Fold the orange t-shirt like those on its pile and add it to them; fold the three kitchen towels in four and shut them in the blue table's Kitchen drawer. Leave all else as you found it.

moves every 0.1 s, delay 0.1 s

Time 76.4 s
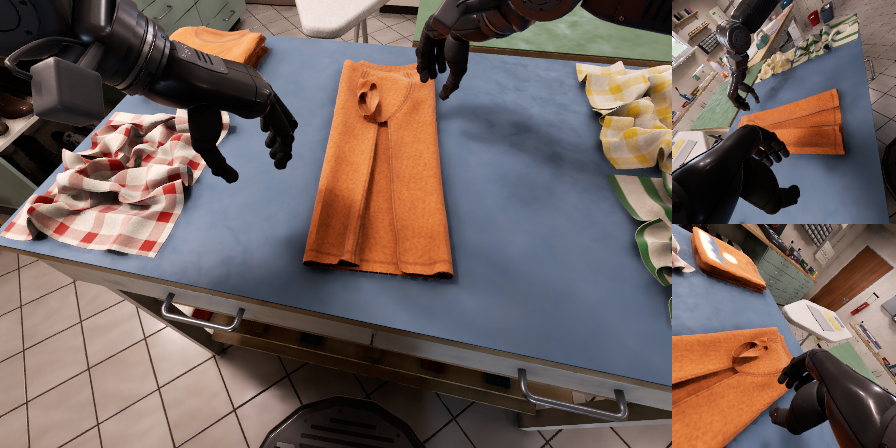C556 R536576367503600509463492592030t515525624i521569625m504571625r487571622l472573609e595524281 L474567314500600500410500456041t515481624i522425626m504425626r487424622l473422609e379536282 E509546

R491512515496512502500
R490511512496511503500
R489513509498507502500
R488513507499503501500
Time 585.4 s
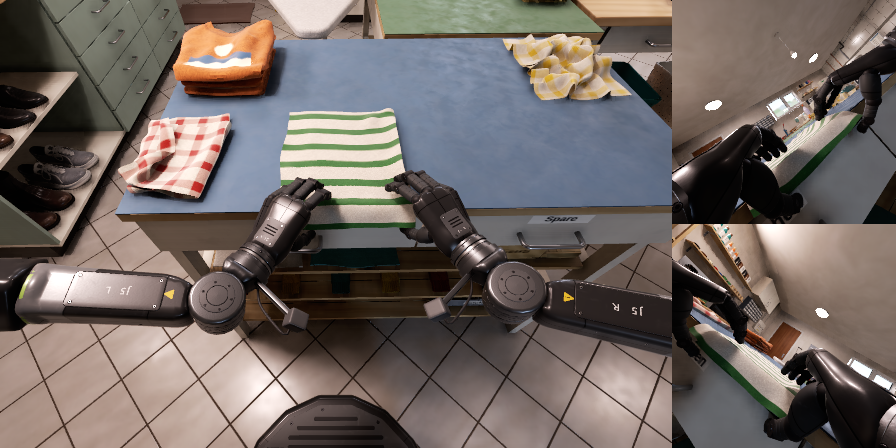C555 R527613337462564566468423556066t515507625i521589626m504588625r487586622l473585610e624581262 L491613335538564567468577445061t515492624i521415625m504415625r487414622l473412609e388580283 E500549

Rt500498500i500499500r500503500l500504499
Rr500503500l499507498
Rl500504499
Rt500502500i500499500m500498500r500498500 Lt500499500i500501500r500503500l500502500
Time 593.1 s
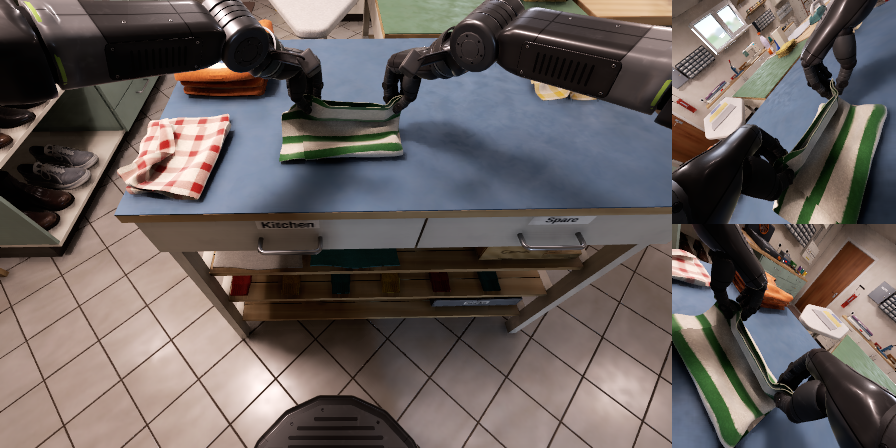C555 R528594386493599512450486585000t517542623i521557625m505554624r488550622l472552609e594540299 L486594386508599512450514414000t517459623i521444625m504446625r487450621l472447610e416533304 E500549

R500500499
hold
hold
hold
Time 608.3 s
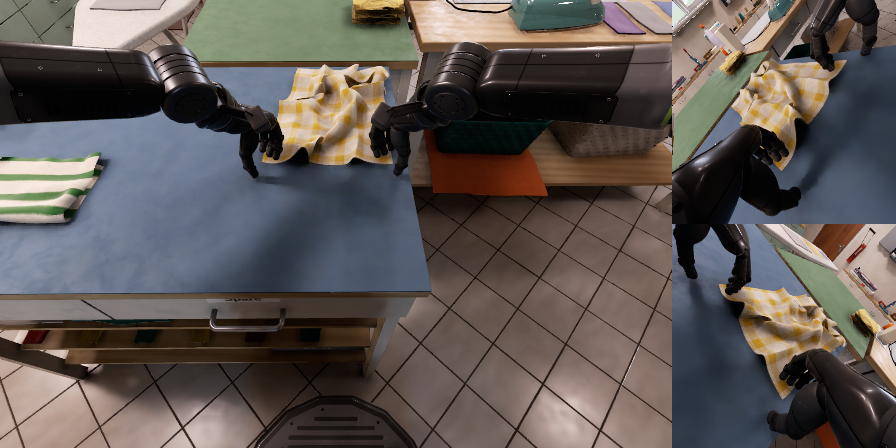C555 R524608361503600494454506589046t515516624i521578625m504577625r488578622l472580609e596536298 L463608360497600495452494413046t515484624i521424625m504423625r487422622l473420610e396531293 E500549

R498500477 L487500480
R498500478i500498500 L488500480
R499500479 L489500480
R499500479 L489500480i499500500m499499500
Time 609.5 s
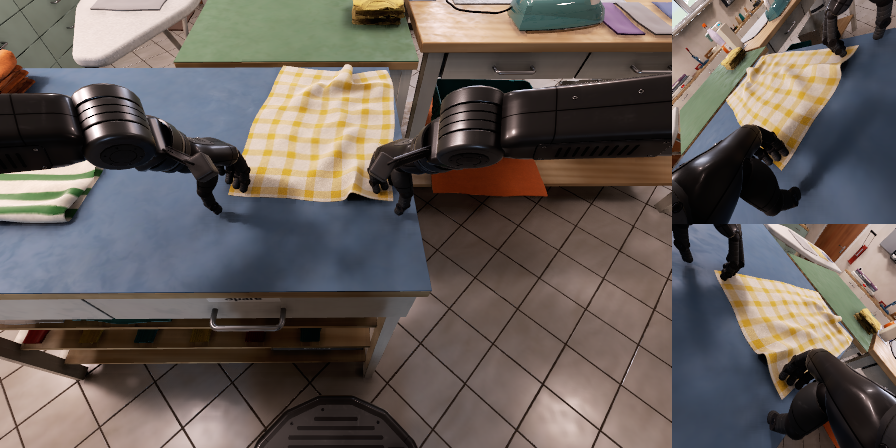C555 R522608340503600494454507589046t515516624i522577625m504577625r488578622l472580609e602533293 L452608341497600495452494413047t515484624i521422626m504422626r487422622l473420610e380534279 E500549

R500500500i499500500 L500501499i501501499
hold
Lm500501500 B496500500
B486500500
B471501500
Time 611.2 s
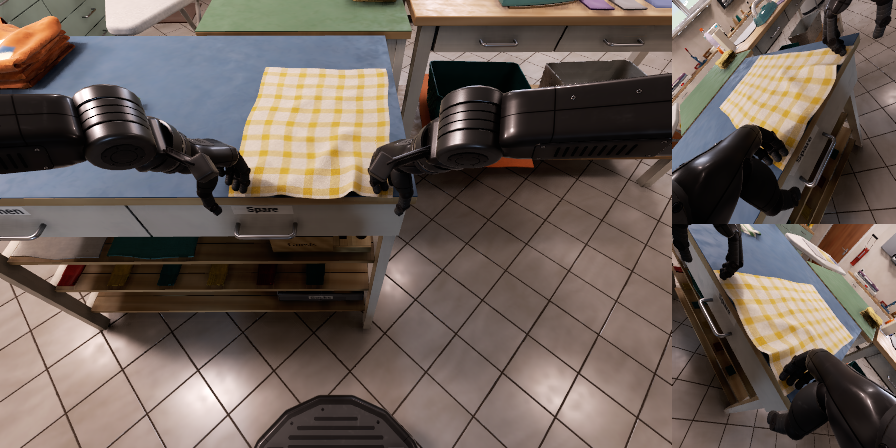C555 R522608340503600494454507589044t515516624i521576625m504576625r488578622l472580609e602533293 L452608341497600494452494413045t515484624i521424625m504425625r487422622l473420610e380534279 E500549

Ri501502500m500502500 Li501499501m499497500
Rm500503500 Lm499496500
Li501499501
hold
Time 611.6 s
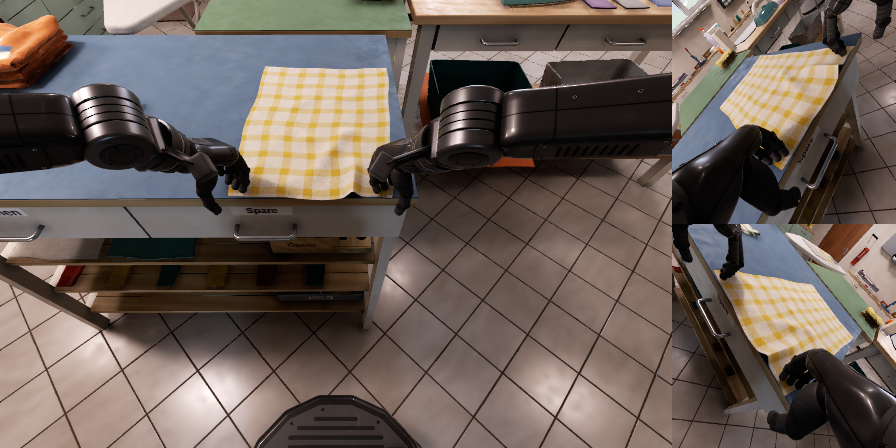C555 R522608340503600494454507589046t515516624i521577625m504577625r488578622l472580609e602533293 L452608341497600494452494413046t515484624i521423625m504422625r487422622l473420610e380534279 E500549

Rm500501501 Lm501501500
Ri500501501
Li500498500
R500499499 L500499499500500500500
R501499499501500500500
R501497499502500501500 L500497499502500499500
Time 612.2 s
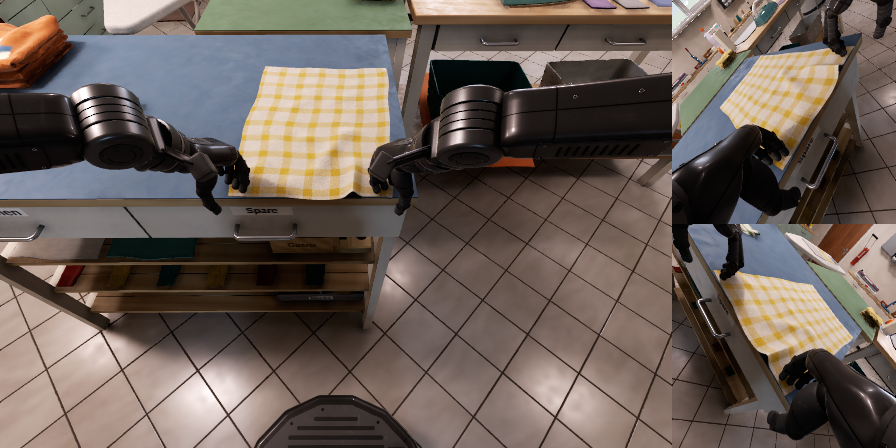C555 R522608340503600494454506589046t515516624i521577626m504578626r488578622l472580609e602533293 L452608340497600494452494413046t515484624i521423626m504423625r487422622l473420610e380534278 E500549

R501497498505501502500 L500497499505500498500
R501498497510503505500 L500498499510498496500
R500501496514505507500i500500499m500499499 L501501498514496494500i500501499
R500503497516505508500 L501503498516495492500
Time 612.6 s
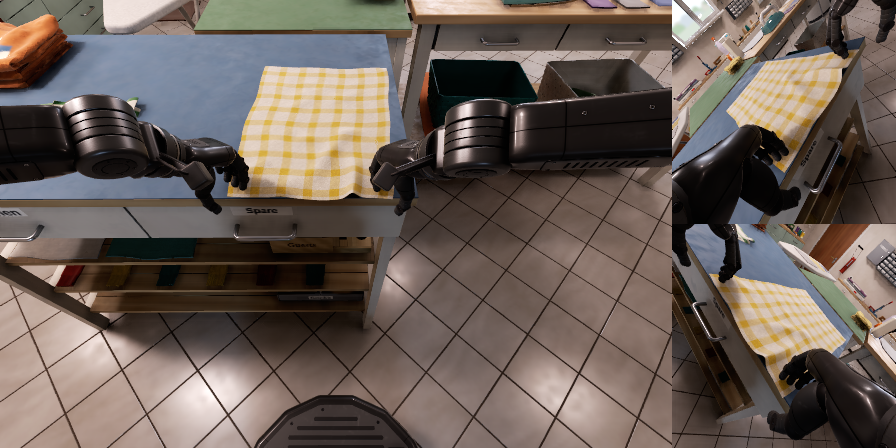C555 R522608340497600506457494590047t515516624i521578626m504578626r488578622l472580609e606537291 L452608341502600506454506411047t515484624i521422625m504423625r487422622l473420610e377537275 E500549

R499504498517505507500m500499500 L502504499517495491500i500501500
R499505499518506507500 L502505499518494491500
R498506500519506508500 L502505499519494492500
R498506500520506508500e503534498 L502506500519494493500
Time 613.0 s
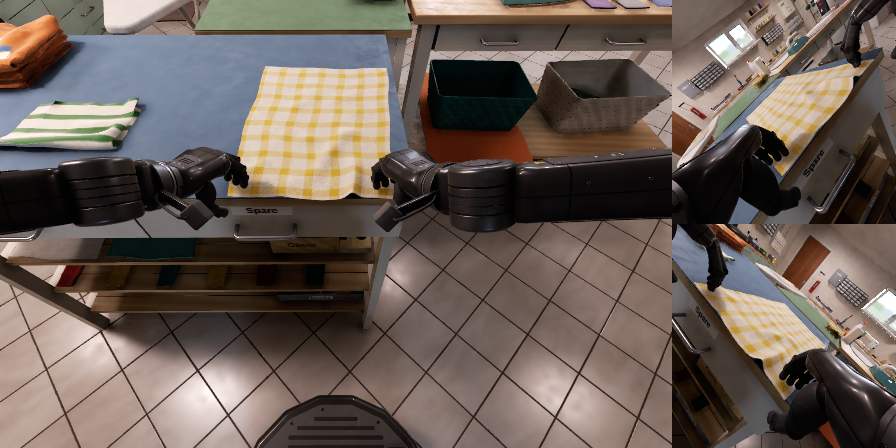C555 R521610341489595529466469589046t515516624i521578625m504577625r488578622l472580609e610549289 L453610342512595529463532413046t515484624i521423625m504423625r487422622l473420610e372549269 E500549

R498506500520506507500i500499500e499533500 L502506501519494493500t500499500r500501500l500501500
R498506501519506506500e496532501 L503506502519494493500
R498507501518505505500t500501500i500500501m500499500r500499500l500499500e494533501 L503506502518494494500i500501500
R498506501518505505500t500506499i500498500m500498499e493531501 L503505502518495494500t500494500i500503500m500501500
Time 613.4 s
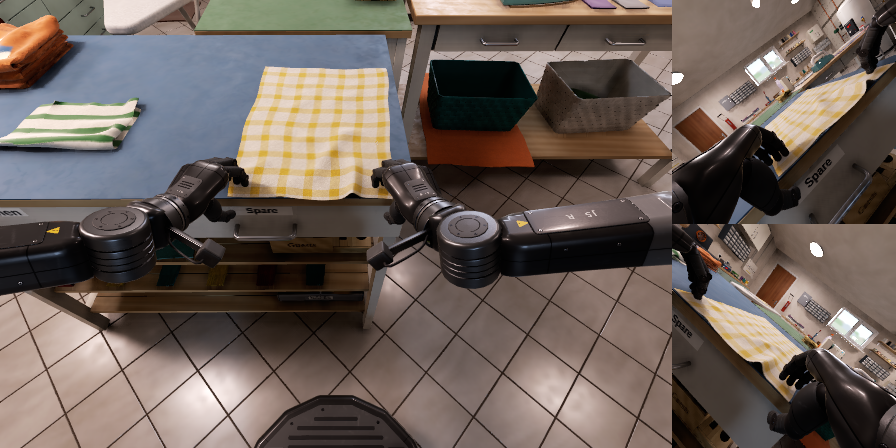C555 R520612342485583553476445580046t515516624i521577625m504577625r488578622l472580609e609561290 L454612343517583552474555421045t515483624i521423625m504423625r487423622l473421610e371561267 E500549

R498506500515504504500t500501500i500499500m500499500 L503505501516496495500t500499500i500501500m499500500
R499505499509503503500 L502504500m500501500
R500503499m500501500 L501503500504499499500i500499500
R500503499501500500500 L500502499
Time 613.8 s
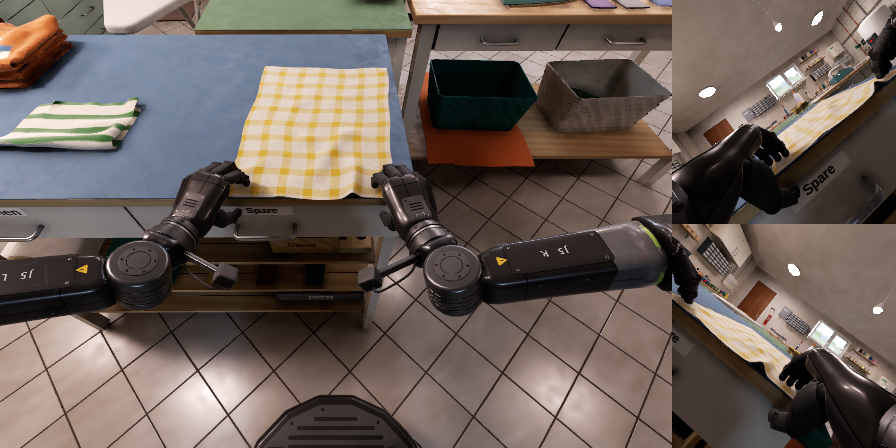C555 R520614342484574565482433572043t515518624i521576625m504576625r488577622l472579609e607569290 L455613344519574564480567429043t515482624i521424625m504424625r487423622l473421610e372567267 E500549

R500502500 L500502499t500501500
hold
hold
L501500499
hold
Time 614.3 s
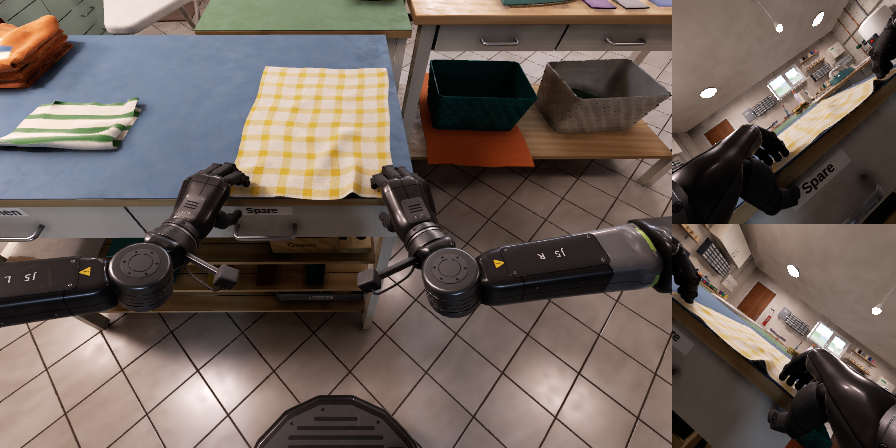C555 R519614343484574565482433572044t515518624i521577625m504577625r488577622l472579609e607569290 L455614344519574565480567429044t515483624i521424625m504423625r487423622l473421610e372567267 E500549

R501500499t500501500r500497500l500497500 L501500498t500499500m500499500r500504500l500502500
R501499497t500505500i500497500m500499500r500495500l500494500 L500499496t500495500i500503500m500501500r500506500l500506500
R502499495t500504500i500496500m500497500r500496500l500498500 L500498495t500496500i500504500m500503500r500503500l500501500
R502498494t500502500i500498500m500499500r500497500l500497500 L500498494m500504500r500501500l500502500
R502498495l500499500 L500498494t500497500i500505500m500504500r500502500l500503500
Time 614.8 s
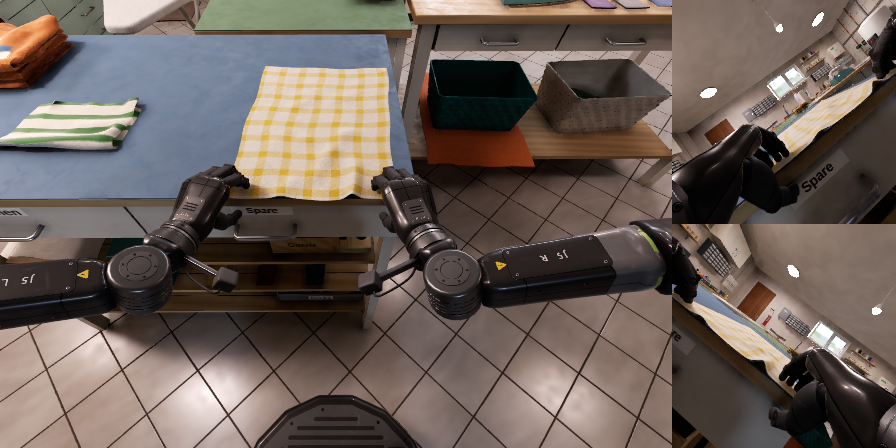C555 R520614341484574565482433572039t515521624i521575625m504576625r488572622l472575609e608569289 L455614343519574565480567429039t515479624i521425626m504425625r487427622l473424610e372567266 E500549

R501498496t500502500i500495500m500495500r500498500l500498500 L500498494t500498500m500504500l500503499
R501497496t500504500m500495500r500496500l500496500 L501497495t500496500i500506500m500505500r500504500l500503500
R501497496i500495500 L501497496m500505500r500503500l500503500
R502497497t500504500i500494500m500495500r500495500l500495500 L501497496t500496500i500507500m500505500r500505500l500505500
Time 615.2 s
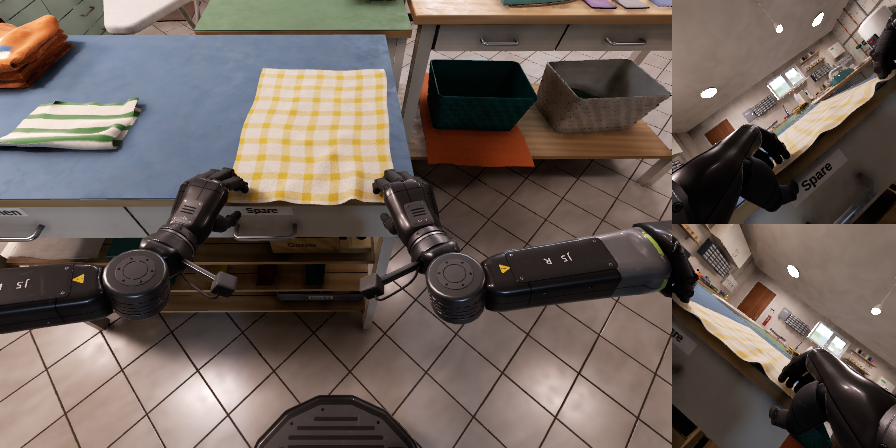C555 R520613340484574565482433572032t515524624i521572626m504572625r488569622l472571609e608569289 L455613341519574565480567429031t515476624i521430626m504429625r487431622l473428609e371567265 E500549

R502497497t500504500i500494500m500495500 L501497496t500496500m500505500
Ri500494500m500495500r500495500l500495500 L501497496i500507499m500505500r500505500l500505500
R501497498t500504500i500494500m500495500 L501497497t500496500m500505500l500504500
R500497498t500504500i500493500m500495500r500495500l500495500 L501497498t500496500i500507499m500506499r500505500l500505500
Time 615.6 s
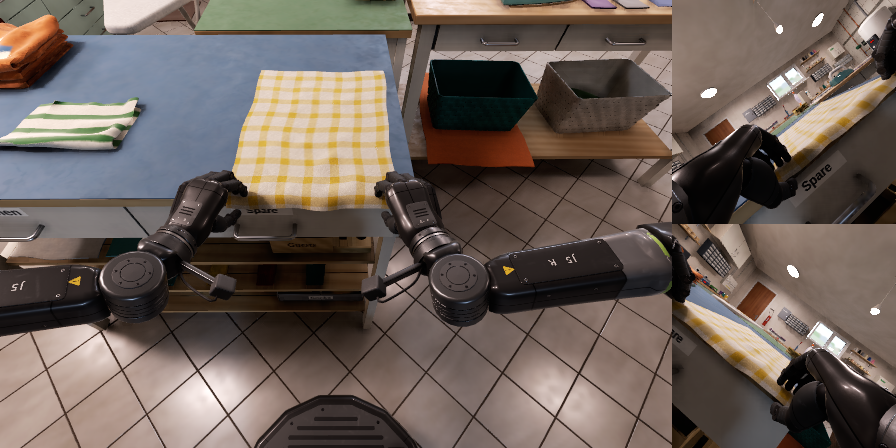C555 R521612339484574565482433572024t515528624i521567626m504567626r488563622l472566610e609569288 L455612340519574565480567429022t515472624i521435626m504434626r487436622l473434609e371567265 E500549

R500497499t500504500i500493499m500494500 L501497499t500496500i500505500m500506500
R500497499t500504500i500492499m500494500r500495500l500495500 L501497500t500496500i500505500m500506500r500505500l500505500e501496503
R500497500t500504500m500494499 L501496500t500495500i500505500m500506500
R500497500t500504500i499494500m500493499r500494500l500494500 L502496500t500495500i500507500m500507499r500505500l500505500
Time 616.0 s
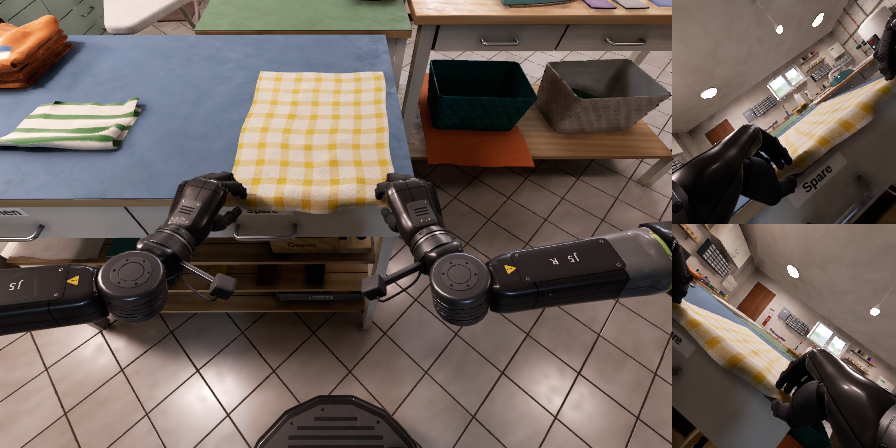C555 R521611339484574565482433572013t516532624i522559626m504561626r488558622l472560610e609568288 L455611340519574565480567429013t516468625i521441626m504439626r487441622l472439609e371566265 E500549

R500497500t499505500i499494500m500493499r500494500l500494500 Lt499495500i500506500m500507499r500505500l500505500
Rt500504500i500494500r500494500l501494500 L501498500t500495500i500507499m500507499r500506500l500505500
Rt500505500i500492499m500494500r500494500l501494500 Lt500495500i500507499m500506499r500506500l500505500
R501499500t500505500i500492499m500494500r500494500l501494500 Lt500494500i500506499m500507499r500506500l500505500
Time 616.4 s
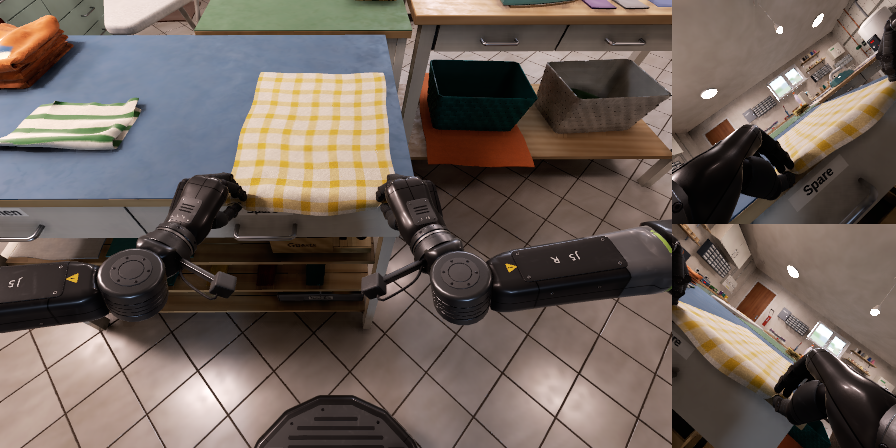C555 R520611339484574565482433572003t515536625i521554626m504556626r487552622l472553610e609568288 L455610340519574565480567429002t515463625i521447626m504444627r487448622l472445609e371566266 E500549

Rt500506500i500493498m500493499 Lt500493500i500506499m500502499r500505500l500505500
Rm500497498 Lt500491499l500504500
Rt500509497i499494498m501495498 Lt500491497i499506498m500505498
Rt501514495i498490497m501494497 Lt501486495i498508497m500507498r501504498
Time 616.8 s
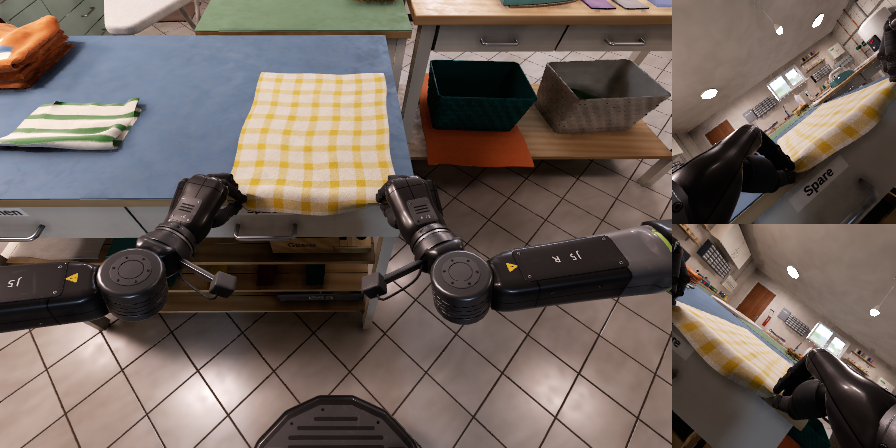C555 R520610339484574565482433572001t515537626i522552626m504554626r488547622l473549610e609568289 L455610340519574565480567429000t515462626i522449626m504445626r487451623l472451609e371566266 E500549

Rt501518493i498488496m501493497 Lt501481493i498510496m500508497
hold
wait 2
R501496501e501494501 L499496501
R503491502 L498491502
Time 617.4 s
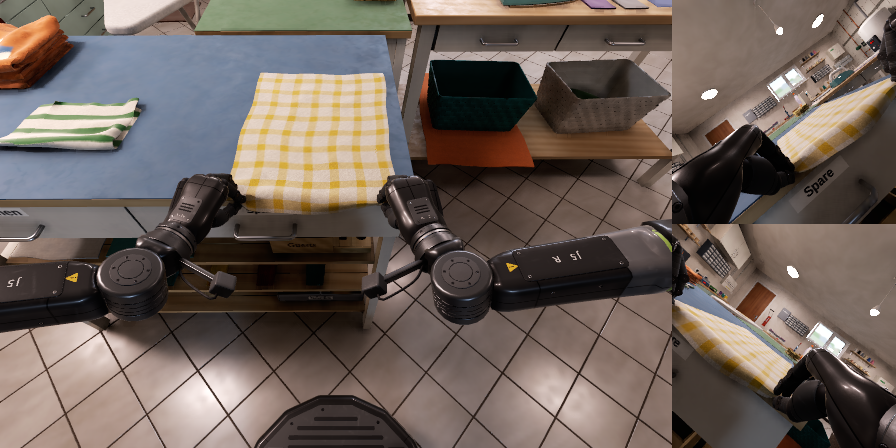C555 R520610340484574565482433572001t515536625i521551626m504553626r487547622l473549610e609567289 L455610340519574565479567429000t514462626i521451625m503447626r487452622l472451609e371565266 E500549

R503485503 L497485504
R503481503 L498481505
R502478504 L498478506
R502477506 L499477506
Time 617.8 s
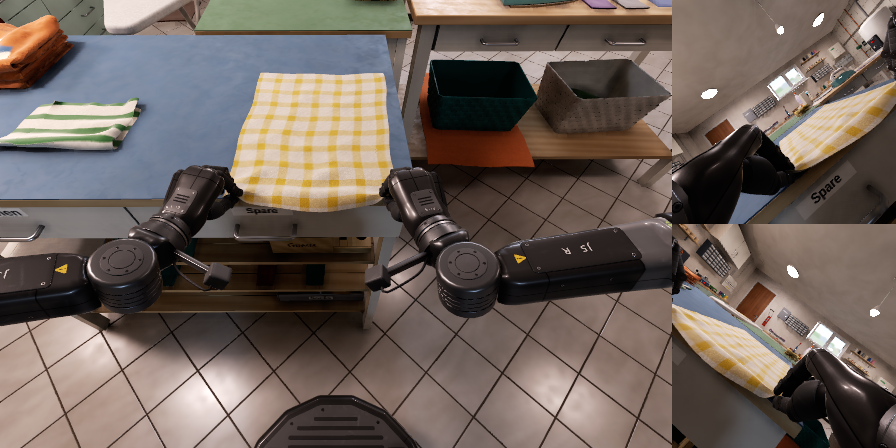C555 R521605341484574565482433572000t515536625i521551626m504551625r487548622l473549610e611563288 L455605342519574564480567429000t514462626i521451625m503448626r488454621l472451609e370562264 E500549

R502475508e501483501 L499475508
R501473509e502480501 L500473510
R501470511e503480500 L500471512
R501469513e501480500 L500469512
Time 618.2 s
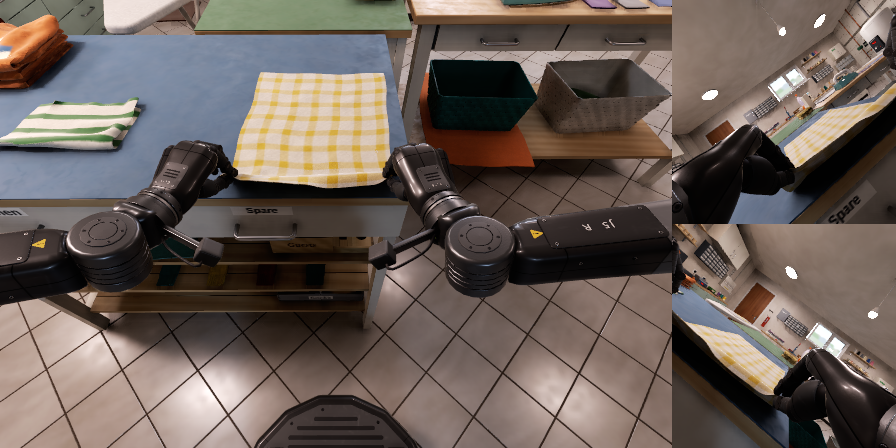C555 R522595344484574565482433572000t515536625i521551626m504551625r487547622l473549610e611556288 L454595345519574564480567429000t514462626i521451625m503449625r488454621l472451609e370558265 E500549

R501467514 L500466513
R501467514 L501466513
R501477509 L501476509
R501489504
